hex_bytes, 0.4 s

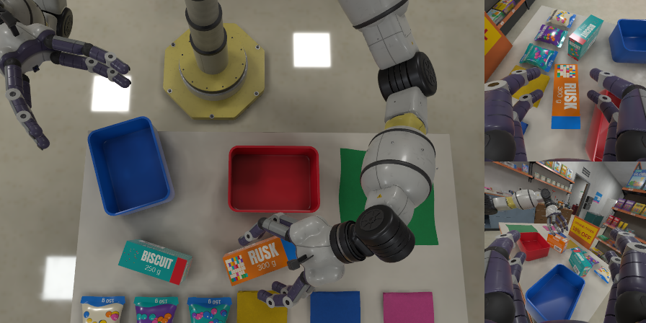R -365 754 274, 74 7 -66, -62 -30 -73, 202, tips 29 -117 235, 29 116 235, -29 116 235, -29 -116 235. L 49 936 -93, -66 71 -24, -33 0 94, 112, tips 29 69 235, 29 -70 235, -29 -70 235, -29 70 235. Camera 1129, 0 98 18, 100 0 0

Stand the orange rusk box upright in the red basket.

8008008018008008000008008008008008008008008008008008008007147FE9B280080080081F8007C680180083F80080083F8008007C4800
